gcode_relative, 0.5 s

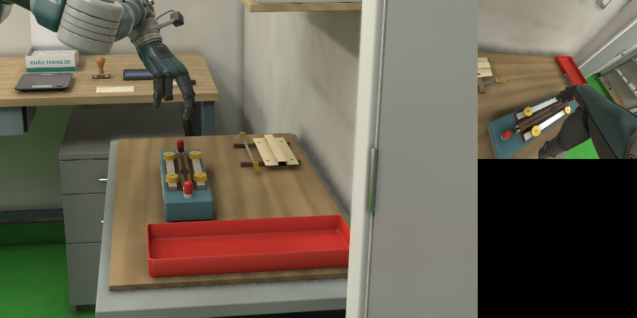R 454 -149 181, 0 0 -100, 60 -80 0, 95, tips 15 -9 124, 23 99 125, 6 103 125, -10 41 66, -21 39 60. Base. Camera 415 -1785 623, 10 94 -32, 99 -11 0

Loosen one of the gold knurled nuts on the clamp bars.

G91 G1 X-3.4 Y1.2 Z-26.8 A0.1 B0.1 C3.1 S48.4
M100 (thumb) 0.2 21.2 0.3
M100 (index) 0.7 -19.6 0.2
M100 (middle) -0.1 -19.4 0.0
